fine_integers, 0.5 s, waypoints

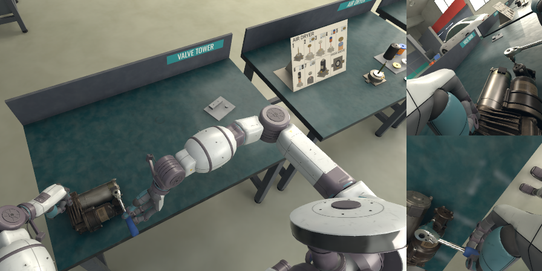R 623 369 126, 6 94 -33, -17 -31 -93, 13, tips 22 40 153, 33 71 154, 10 76 154. L 812 538 97, 12 -16 -98, -54 81 -20, 0, tips 30 -55 100, 25 -63 154, 8 -54 93. Base. Camera 209 401 1134, 45 -37 -81, -58 -81 5
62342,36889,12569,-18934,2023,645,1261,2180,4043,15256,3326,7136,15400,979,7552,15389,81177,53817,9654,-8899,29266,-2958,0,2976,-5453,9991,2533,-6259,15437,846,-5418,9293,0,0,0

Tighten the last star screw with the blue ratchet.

65222,29849,12042,-18874,-4905,5779,13,3492,8708,12910,3052,5721,14811,676,4567,13627,81323,53987,7547,-8933,29400,-2624,0,2973,-5434,9979,2433,-6755,15536,821,-5404,9253,4,-12,0
